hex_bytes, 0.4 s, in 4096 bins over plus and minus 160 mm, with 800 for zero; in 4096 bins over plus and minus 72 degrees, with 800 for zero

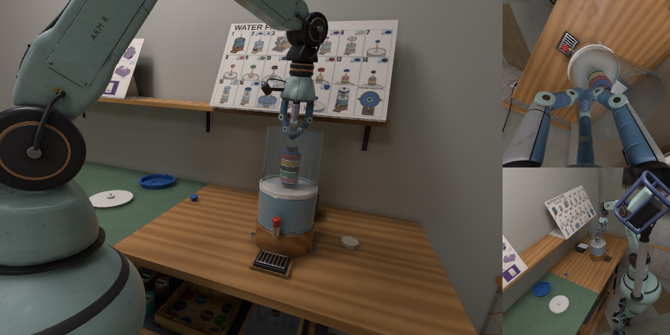R 120 118 720, -2 100 9, 21 -8 97, 0, tips 0 -13 145, 5 1 144, -4 0 144. Base. Camera 484, 2 29 96, 100 -5 0

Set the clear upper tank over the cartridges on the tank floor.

7FD74E8857B38037FEB68800800800800800800800800800800800800
